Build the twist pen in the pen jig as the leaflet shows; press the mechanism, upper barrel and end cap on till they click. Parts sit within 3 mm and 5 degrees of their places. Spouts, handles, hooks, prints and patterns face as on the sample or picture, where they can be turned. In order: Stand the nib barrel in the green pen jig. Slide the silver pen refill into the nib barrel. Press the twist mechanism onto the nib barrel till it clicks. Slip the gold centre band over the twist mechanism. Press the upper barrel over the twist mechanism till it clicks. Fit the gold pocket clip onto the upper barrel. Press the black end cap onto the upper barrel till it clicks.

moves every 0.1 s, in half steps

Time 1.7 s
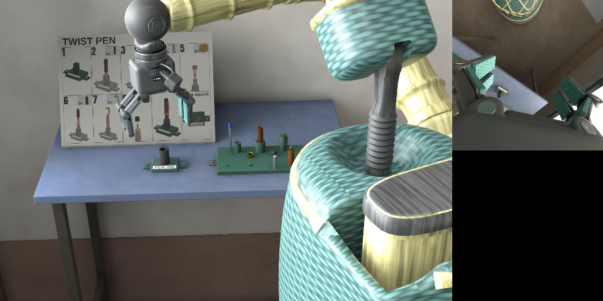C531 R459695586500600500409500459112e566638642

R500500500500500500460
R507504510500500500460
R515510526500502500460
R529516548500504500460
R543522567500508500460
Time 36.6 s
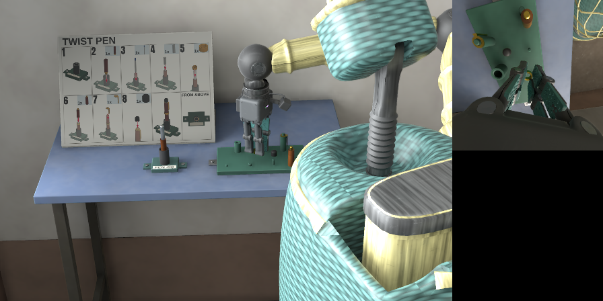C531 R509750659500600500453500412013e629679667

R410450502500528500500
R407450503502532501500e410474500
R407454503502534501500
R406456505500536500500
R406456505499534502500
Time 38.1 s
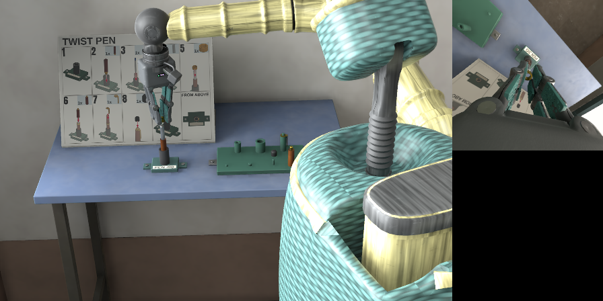C531 R451729662500600500410500456013e572667659

hold
hold
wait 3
R501508498
R499518497
R498526499
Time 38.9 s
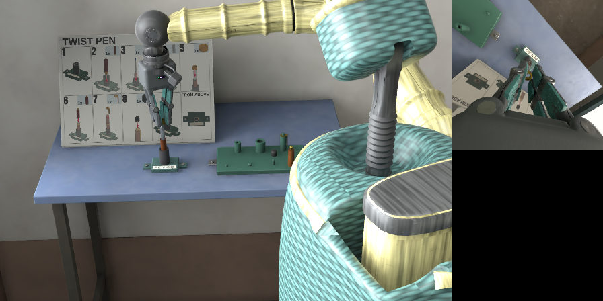C531 R451731661500600500410500456013e572667660

R500530500
R500538500
R500542500
R500534500
R501522498
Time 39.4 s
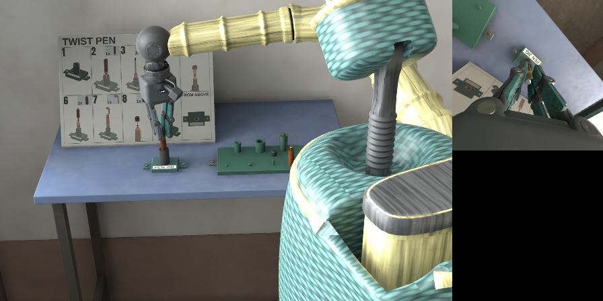C531 R451740661500600500410500456013e572672661

R501508498
hold
hold
R500500500500500500516
hold
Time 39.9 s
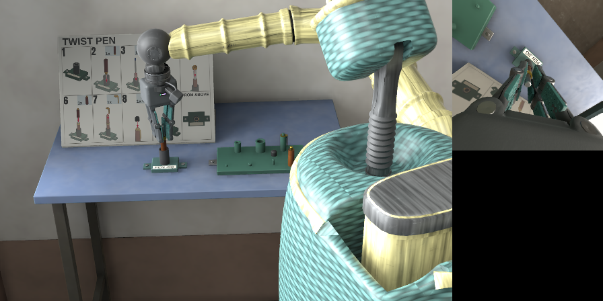C531 R451741661500600500410500456015e572673661

hold
hold
R498496499
R498480499
R501460498
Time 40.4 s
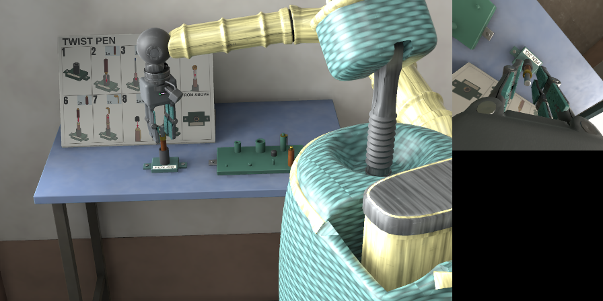C531 R451740661500600500410500456029e572672661

R507442499
R516436498
R541450496500504500500
R570472496500508500500
R591496496500512500500
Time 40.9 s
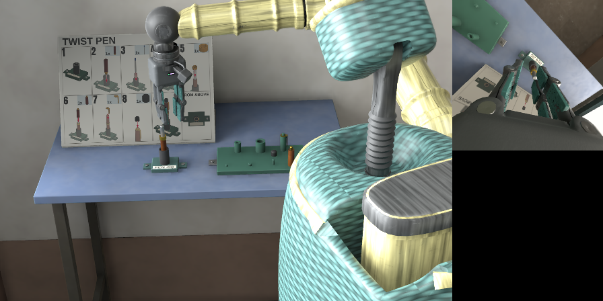C531 R460727660500600500409500459029e581665661

R601512494500514500500
R602520492499516497500
R602522492499518497500
R602522492498518499500
R604522493498518499500
